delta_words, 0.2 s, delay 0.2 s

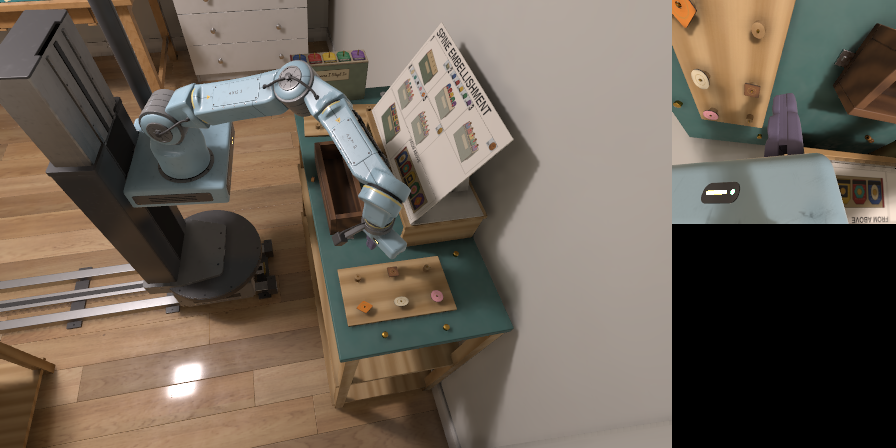R 114 764 455, -1 100 1, -62 -1 78, 0. Base. Camera 1670, 3 83 55, 100 -4 0

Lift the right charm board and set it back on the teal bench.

R right 18 down 6 near 31 cw 6 open 1 B500500500
